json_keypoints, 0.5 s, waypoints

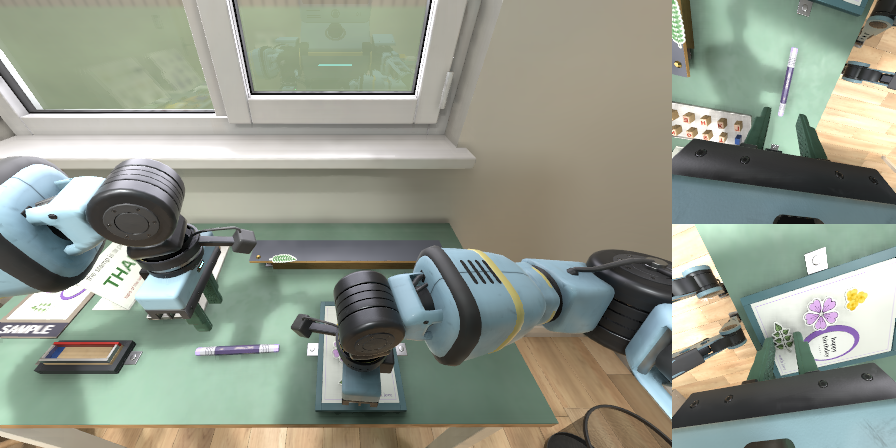R 377 -34 34, 0 0 -100, 100 -6 0, 27. L 439 200 143, 1 0 -100, -100 -1 -1, 36. Base. Camera 224 0 499, 77 0 -64, 0 -100 0
{"right": {"points": [377.1, -34.6, 153.7, 354.1, -32.5, 33.6, 400.7, -35.5, 33.7]}, "left": {"points": [437.8, 199.3, 262.9, 410.7, 199.2, 142.7, 466.8, 199.9, 143.2]}, "base": [0.0, 0.0, 0.000]}

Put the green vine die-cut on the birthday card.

{"right": {"points": [377.0, -36.4, 143.5, 351.6, -34.4, 23.4, 403.1, -38.9, 23.5]}, "left": {"points": [437.9, 199.2, 262.9, 410.7, 199.2, 142.6, 466.9, 199.8, 143.1]}}
